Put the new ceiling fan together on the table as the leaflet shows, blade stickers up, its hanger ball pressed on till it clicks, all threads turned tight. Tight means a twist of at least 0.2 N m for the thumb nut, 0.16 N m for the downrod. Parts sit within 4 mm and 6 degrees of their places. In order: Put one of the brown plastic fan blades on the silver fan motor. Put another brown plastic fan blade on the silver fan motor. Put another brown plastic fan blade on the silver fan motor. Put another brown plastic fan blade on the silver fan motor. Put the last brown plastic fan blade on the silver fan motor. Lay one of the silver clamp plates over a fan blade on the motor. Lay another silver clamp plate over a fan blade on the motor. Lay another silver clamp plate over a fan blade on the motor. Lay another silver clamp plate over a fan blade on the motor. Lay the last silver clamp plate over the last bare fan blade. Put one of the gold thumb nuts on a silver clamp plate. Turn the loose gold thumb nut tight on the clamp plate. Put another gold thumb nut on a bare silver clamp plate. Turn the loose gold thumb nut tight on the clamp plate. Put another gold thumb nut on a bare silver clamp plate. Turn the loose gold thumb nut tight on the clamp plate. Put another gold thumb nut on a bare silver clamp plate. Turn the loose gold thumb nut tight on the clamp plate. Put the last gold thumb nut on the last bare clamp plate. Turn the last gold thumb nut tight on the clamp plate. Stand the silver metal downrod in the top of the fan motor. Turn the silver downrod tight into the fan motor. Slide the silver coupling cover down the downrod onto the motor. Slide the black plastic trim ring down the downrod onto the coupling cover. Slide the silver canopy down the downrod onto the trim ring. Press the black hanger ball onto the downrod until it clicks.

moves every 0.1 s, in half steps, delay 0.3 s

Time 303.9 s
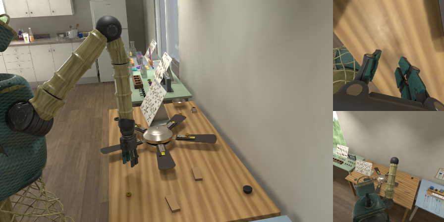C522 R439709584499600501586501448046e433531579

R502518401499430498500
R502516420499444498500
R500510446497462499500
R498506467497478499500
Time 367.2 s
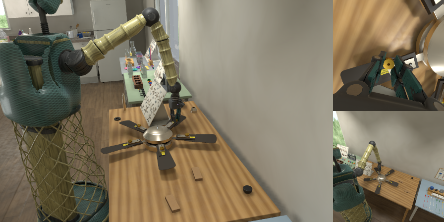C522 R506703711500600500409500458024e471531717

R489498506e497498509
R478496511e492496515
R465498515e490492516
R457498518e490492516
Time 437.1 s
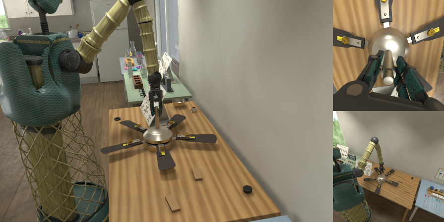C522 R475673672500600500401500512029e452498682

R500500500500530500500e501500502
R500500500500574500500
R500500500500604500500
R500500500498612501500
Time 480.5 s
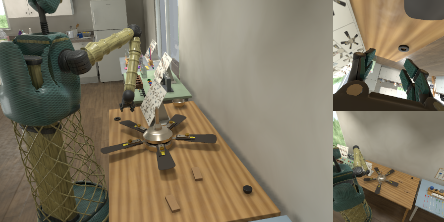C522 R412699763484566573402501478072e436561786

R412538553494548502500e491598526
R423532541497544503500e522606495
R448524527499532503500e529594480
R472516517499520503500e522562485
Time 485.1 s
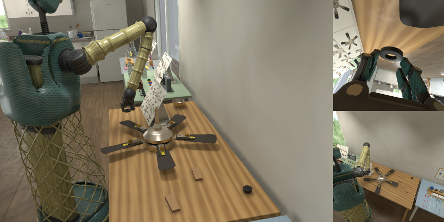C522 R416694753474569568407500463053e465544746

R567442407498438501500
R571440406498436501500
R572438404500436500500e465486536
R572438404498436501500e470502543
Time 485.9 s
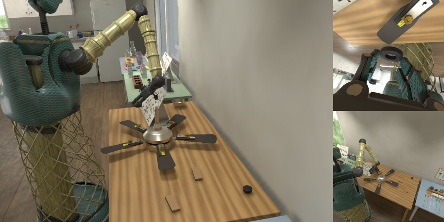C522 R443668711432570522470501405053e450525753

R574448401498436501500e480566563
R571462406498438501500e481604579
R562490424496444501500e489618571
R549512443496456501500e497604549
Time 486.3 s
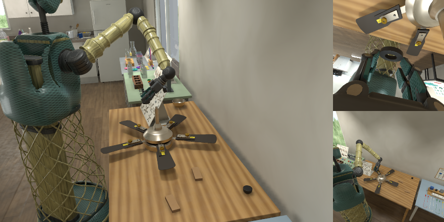C522 R458655691430570489517501401053e444532766

R533520458498470501500e503568524
R519516475500482500500
R508508491
R500502500
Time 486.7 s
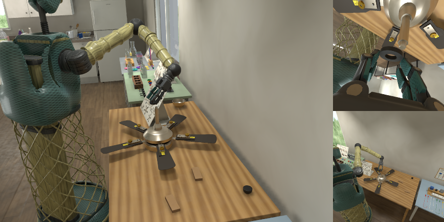C522 R471651674439569462553500415053e442553779

hold
hold
hold
hold
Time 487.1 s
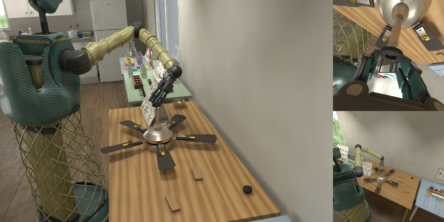C522 R474653671442569458559500419053e443557779

hold
R496500501
hold
hold
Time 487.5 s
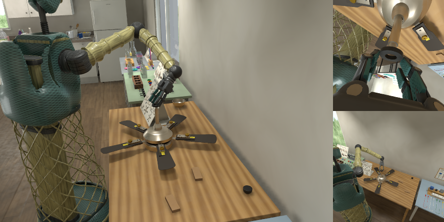C522 R474654670442569458559500419053e443557780

hold
R501502502
R501506504
R501508504
R501510502
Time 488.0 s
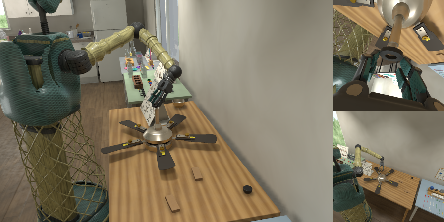C522 R474654671442569458559500419053e443557780

R501510502
R500510500
R500508500
R498508501
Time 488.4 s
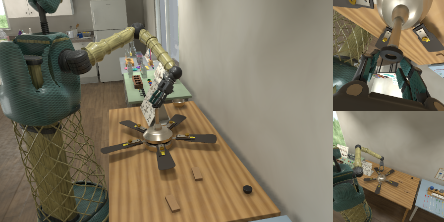C522 R474656671442569458559500419053e443558780

R498510501
R498510501
R500510500
R500510500
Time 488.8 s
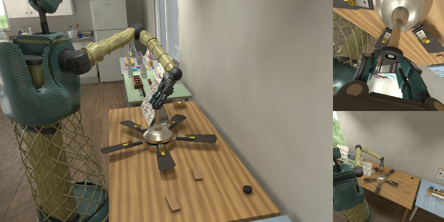C522 R474658671442569458559500419053e444560780

hold
R497502499
hold
R498500501
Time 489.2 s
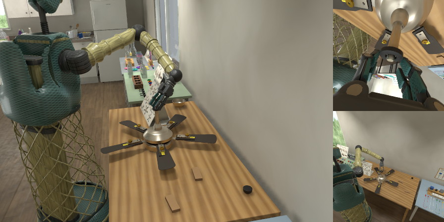C522 R474660671442569458559500419053e445562780

hold
R500506500
R498516501e504508499
R498534501e511518494
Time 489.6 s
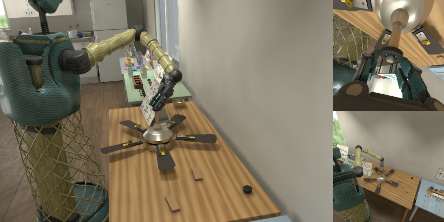C522 R474661671442569458559500419053e445562780

R500554500e515534495
R500566500e517540495
R498570501e515542495
R498560501499500498500e511536496
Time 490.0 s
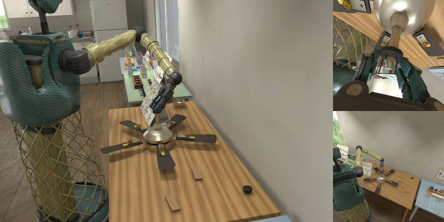C522 R474666671442569458559500419053e446564779

R497542499e511524494
R498524501
hold
hold
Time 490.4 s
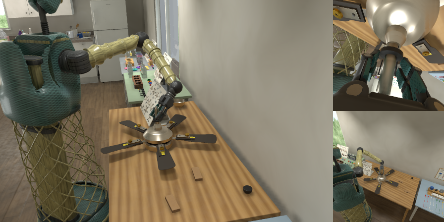C522 R474680671442569457559500419053e449574778

hold
hold
hold
R500504500
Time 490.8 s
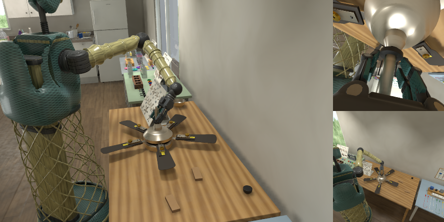C522 R474682671442569457559500419053e450575778

R500508500
R498510501
R498510501
R497508499
R498498501
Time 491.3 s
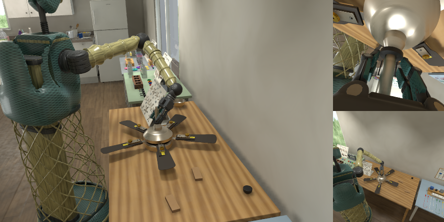C522 R474683671442569457559500419053e450576778

hold
hold
hold
hold
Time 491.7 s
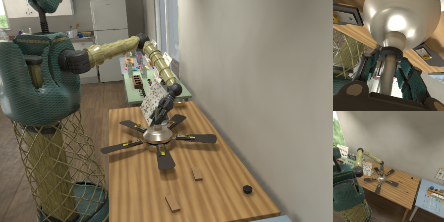C522 R474684671442569457559500419053e450577778

hold
R499500498500500500517
hold
hold
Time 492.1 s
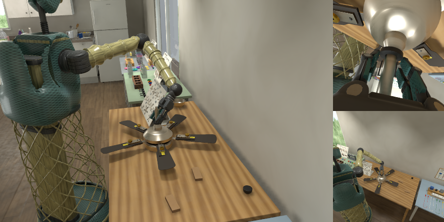C522 R474684671442569457559500419053e450577778

hold
hold
hold
R508488506
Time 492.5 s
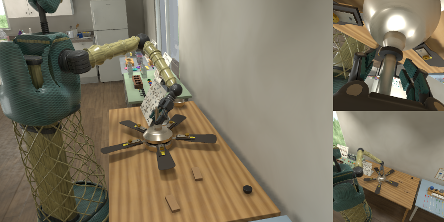C522 R474684671442569457559500419070e451577778

R519476515
R536454528
R547438544500498500500e481464512
R551436568503488495500e458450528
R541442590503478491462e434446544
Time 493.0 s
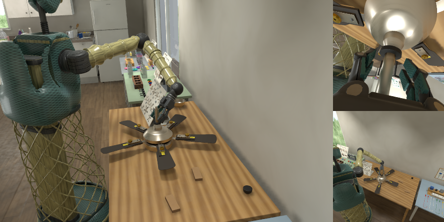C522 R476682673442569457559500419070e450576778

R529454611507468487500e409444558
R518462624510460484500e390444564
R516468629512456484500e388446556
R518468629514456485500e390444545
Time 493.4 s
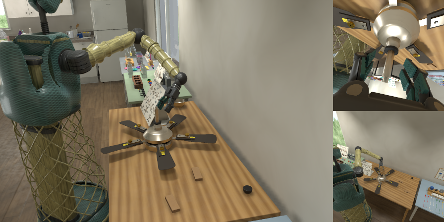C522 R487669686448572454566499425067e441566784

R517468627515458487500e398446534
R518468629515458487500e407444523
R518468631517456488500e414444514
R516472629518458490500e427448506
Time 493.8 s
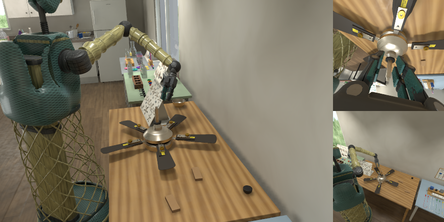C522 R491662714473581448586495449032e417554796

R516482631518458492500e439452500
R516492631521456493500e453456496
R519498634521454493500e466458492
R517502635522456495500e483460486
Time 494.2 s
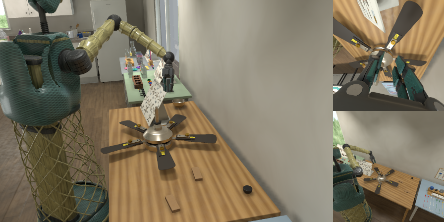C522 R495655742497588453597492478032e398543800

R517514633522456497500e501466483
R515530627523456499500e517476482
R516546625521458502500e536486482
R515560619521460502500e553498483
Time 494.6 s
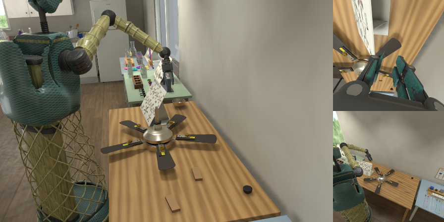C522 R499654771514594468599488510032e390534799

R513576609520464502500e565514486
R512592597518468503500e574528487
R511604587516472503500e581544489
R510608579514474504500e582554489
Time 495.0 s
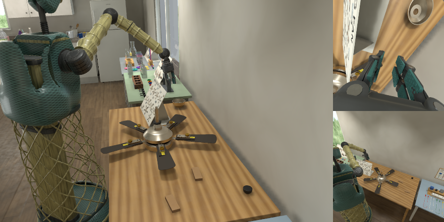C522 R502663798521597487591485538032e396533796

R509610575514474504500
R510604570514476504500
R509592560512478505500
R507576548509482503500e558558486
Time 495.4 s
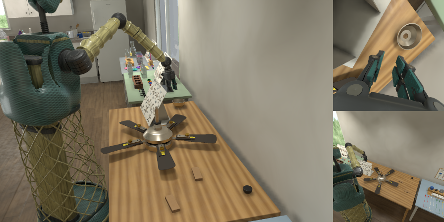C522 R504684818519598501581483556032e411543795

R503552530507488502500
R501532516505494503500
R502514506
hold
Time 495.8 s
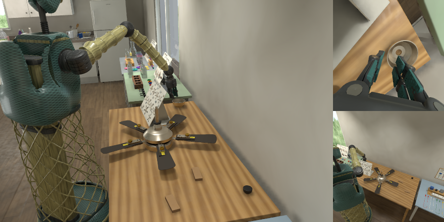C522 R506704832515598511572481567032e423557794

hold
hold
hold
hold
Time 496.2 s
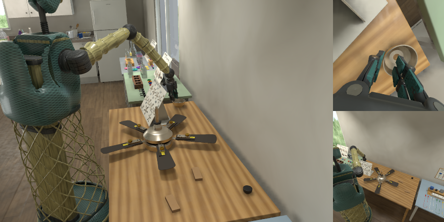C522 R506708835514598514570481569032e426561793

R499500498
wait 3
R504510499
R506524498
R508542498
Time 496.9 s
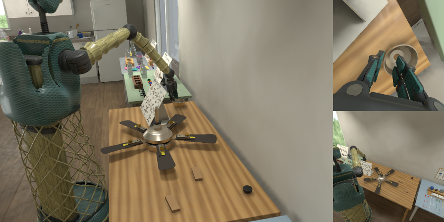C522 R506708834514598514570480569032e427561793

R508548500
R504542499
R502530499501500497500
R500514500
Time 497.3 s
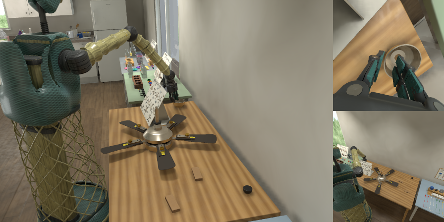C522 R508713834514598514570481569032e428566793

R497502499
Re506492494
R498500501500500500468
hold
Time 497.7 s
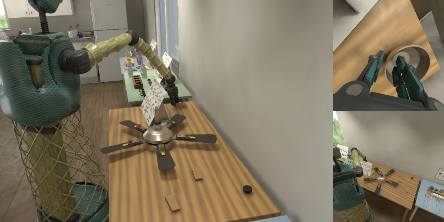C522 R508720834515598514570480569032e430572793

hold
hold
hold
hold
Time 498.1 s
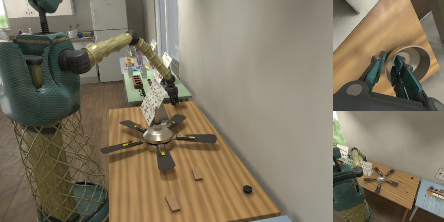C522 R508720834515598514570480569013e430571793

hold
hold
R500496500
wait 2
R498498501
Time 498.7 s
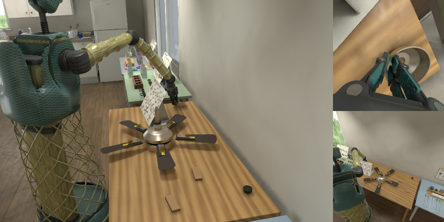C522 R508720834515598514570480569009e430571793

hold
R498496501
R499484498
R499466496
R496438482500508500500
R490414461500520500500
R486400435500532500500e467396489
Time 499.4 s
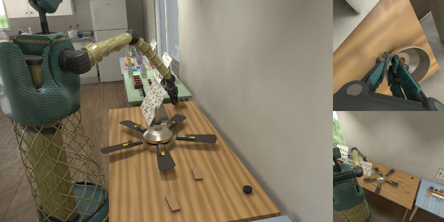C522 R508719834514598514570480569009e430570793

R484398415500542500500e464396486
R483400407499546503500e455404489
R483400407499546503500e445412492
R482400409498546501500e439420494
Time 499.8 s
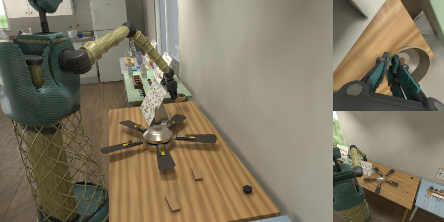C522 R507703826517598512578479558009e425554792

R482400409498546501500e436428495
R481400407498546501500e434438496
R483400407498546501500e432444496
R483400407498546501500e432450496
